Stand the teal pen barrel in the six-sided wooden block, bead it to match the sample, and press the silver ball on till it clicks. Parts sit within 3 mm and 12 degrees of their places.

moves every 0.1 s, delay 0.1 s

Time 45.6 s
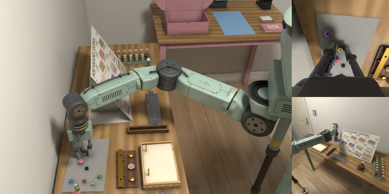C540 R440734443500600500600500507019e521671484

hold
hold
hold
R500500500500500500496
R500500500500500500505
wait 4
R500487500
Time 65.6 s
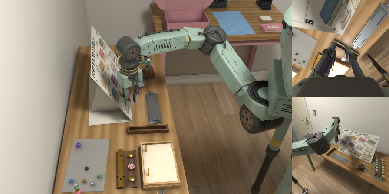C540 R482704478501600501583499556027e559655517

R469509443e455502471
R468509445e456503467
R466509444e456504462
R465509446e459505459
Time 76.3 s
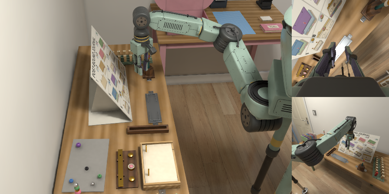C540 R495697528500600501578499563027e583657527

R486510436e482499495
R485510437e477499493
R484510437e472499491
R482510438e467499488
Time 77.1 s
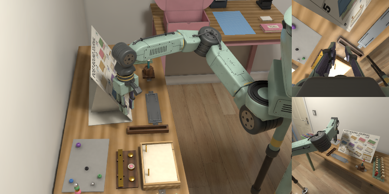C540 R480705474500600500578500563027e561655518

R476510442e459501471
R475509440e459502467
R475509441e460504464
R475510440e461505460
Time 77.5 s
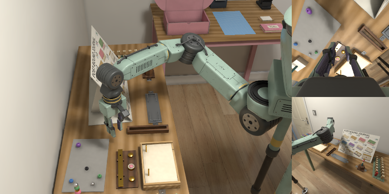C540 R468710445501600500577499563027e538656502

R475511441e463507457
R477513444e468507457
R482518456
R488524471
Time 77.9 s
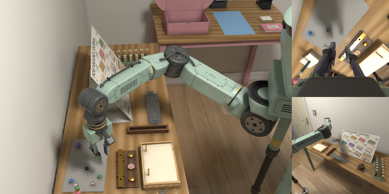C540 R460715423501600500577499563027e526658487

R493527485
R497526493
R499516498
hold
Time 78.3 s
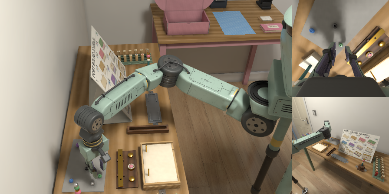C540 R457726417501600500578500563027e521664481

hold
hold
hold
R500506501
R501513501
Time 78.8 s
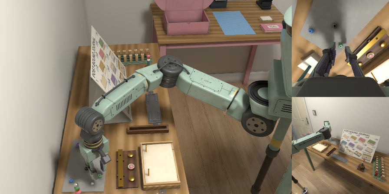C540 R457726417500600500578500563027e521665481

R501516501
R501514501e500502501
R501510501e500502501
R500505500e499503500
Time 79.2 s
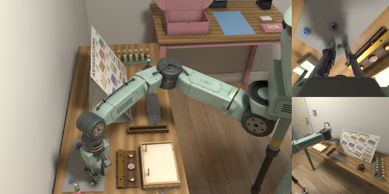C540 R457732417500600500577500563027e521667482

R500503499e499501499
hold
R500500500
R500500501500500500484
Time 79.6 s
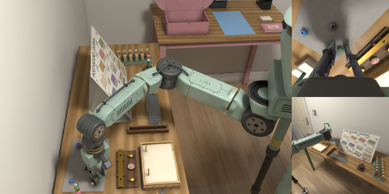C540 R457734417500600500577500563027e520668482

hold
hold
hold
hold
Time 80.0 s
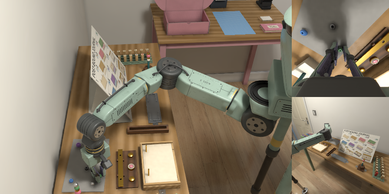C540 R457734417500600500577500563014e521668482

R500500500500500500497
R500500500500500500497
R500500500500500500497
hold
R500498500
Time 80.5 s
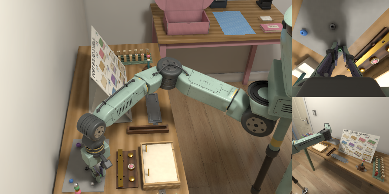C540 R457734417500600500577500563013e521668482

R500486500
R501473502
R505463513
R509460528e517478519
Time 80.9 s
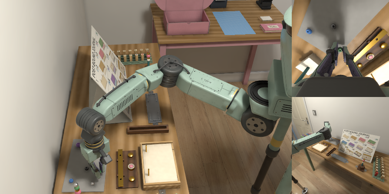C540 R458726418500600500577500563013e521665482

R515466543e525479531
R521474554e532485540
R524481558e536490542
R524482560e539492540
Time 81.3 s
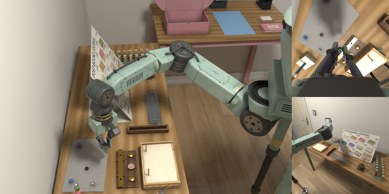C540 R465712438499600500578501563013e532657495

R524481558e539493535
R524482559e540494531
R523482561e541494528
R521484560
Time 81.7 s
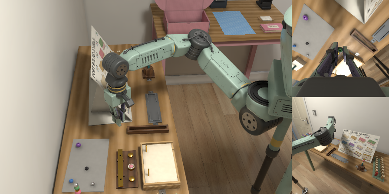C540 R476704463499600499577501563013e549654511

R520485560
R519487562e535500518
R517488564e534499515
R516489564e530501512
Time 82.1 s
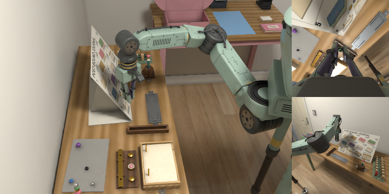C540 R484698489500600499577501563013e566654520

R514492565e525503510
R512494564e519503507
R510495565e515503505
R509496564e509502503
